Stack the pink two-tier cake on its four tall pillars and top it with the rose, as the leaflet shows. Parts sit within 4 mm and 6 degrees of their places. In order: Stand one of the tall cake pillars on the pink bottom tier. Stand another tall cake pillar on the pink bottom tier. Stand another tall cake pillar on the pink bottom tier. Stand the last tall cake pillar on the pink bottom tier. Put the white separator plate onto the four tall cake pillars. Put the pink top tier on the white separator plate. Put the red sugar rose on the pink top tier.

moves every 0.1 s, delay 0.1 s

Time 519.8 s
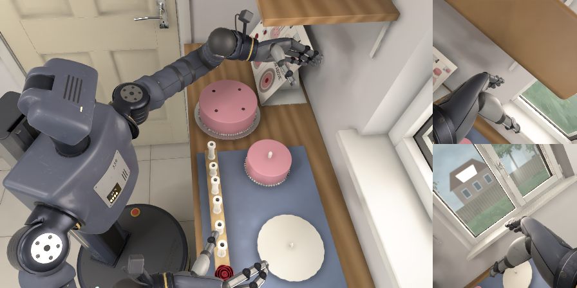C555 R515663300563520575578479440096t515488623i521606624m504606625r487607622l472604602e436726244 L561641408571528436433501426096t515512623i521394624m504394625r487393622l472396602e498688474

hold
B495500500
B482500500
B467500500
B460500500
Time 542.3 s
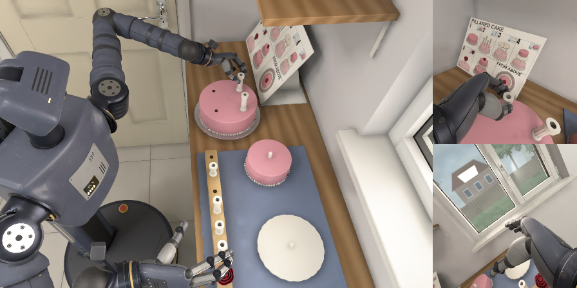C555 R498663306563520575578479440096t515488623i521606624m504606625r487607622l472604602e420726249 L528711474560570460442503418017t515471624i524439625m507441625r490458556l478458550e409673501

Lt500504500i500496500m500496500
Lt500510500i500488500m500485500r500500503l500501504
Lt500507500i499490500m500487500r500501503l500501503
Li499493500r500502507l501502506
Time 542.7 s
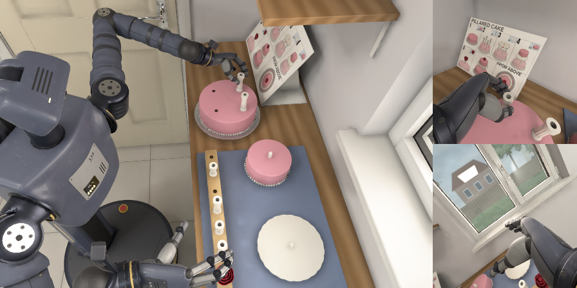C555 R498663306563520575578479440096t515488623i521606624m504606625r487607622l472604602e420726249 L528711474560570460442503418033t515478624i525430625m507431626r490458557l478459552e409673501

Lr500500504l500501502
Lm499499500r500500503l501502503
Lr500500502l501501503
Lr500500502
Lr500500502
L500499500r500500502l500499501
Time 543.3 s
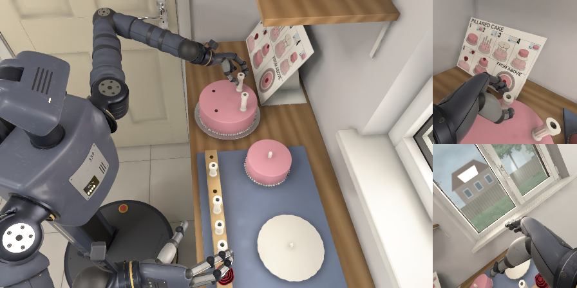C555 R498663306563520575578479440096t515488623i521606624m504606625r487607622l472604602e420726249 L528711474560570460442503418040t515481624i524426625m506426626r490459564l479461559e409673501

hold
Lr500501501
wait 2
L497490502
L494477504500501500500
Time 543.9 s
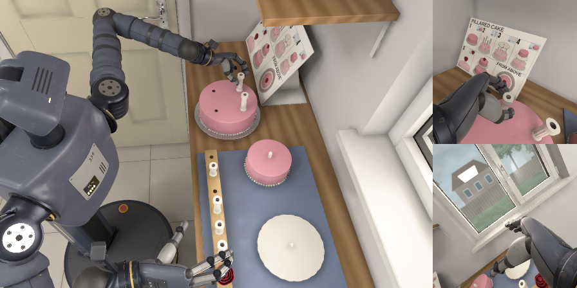C555 R498663306563520575578479440096t515488623i521606624m504606625r487607622l472604602e420726249 L528711474560570460442503418040t515481624i524426625m506426626r490460566l479461559e409673501

L490464504500505500500
L490458501500509500500e484488494
L492463486500513500500e491492496
L495474470500516500500e499499500
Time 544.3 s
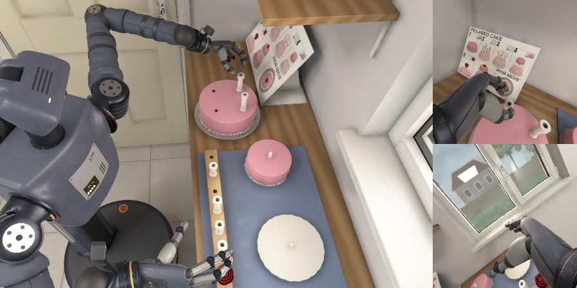C555 R498663306563520575578479440096t515488623i521606624m504606625r487607622l472604602e420726249 L524697475557570457437503422040t515481624i524426625m506426626r490460566l479461559e404668499

L498490456499518501500
L499502448499519500500
L499509446499518500500
L498510445499518500500
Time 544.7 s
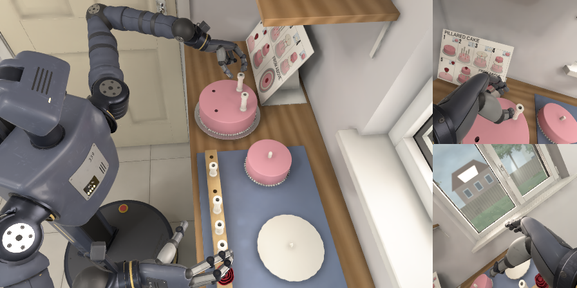C555 R498663306563520575578479440096t515488623i521606624m504606625r487607622l472604602e420726249 L523691458544570444420502441040t515481624i524426625m506426626r490460566l479461559e406668499

L498511446500518500500
L498511446500519500500
L498511446499519501500
L497511445499518501500
